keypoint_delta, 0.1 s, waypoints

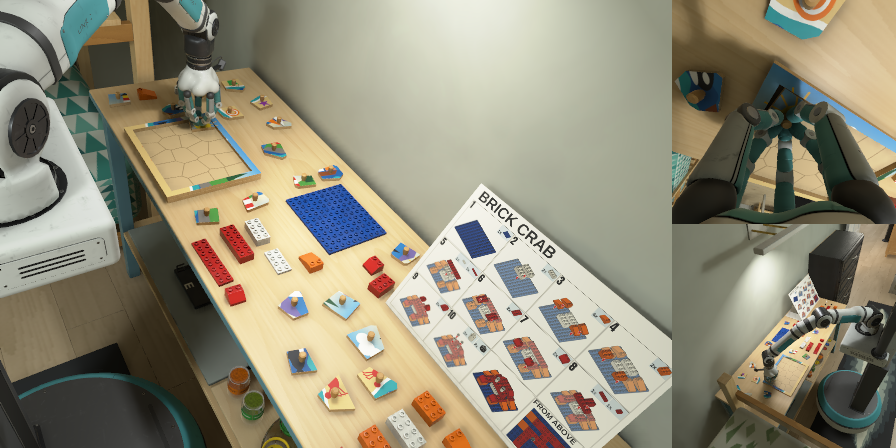R -240 755 1177, -2 100 -2, 20 -2 -98, 6, tips 0 -14 145, 18 -5 145, 8 9 145, -2 6 149, -7 -4 146. Base. Camera 792, 11 67 74, 99 -16 0

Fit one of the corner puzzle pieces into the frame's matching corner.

R499507501502499493499499505t500508496i488504493m491490493r510484488l514507490 B500500500
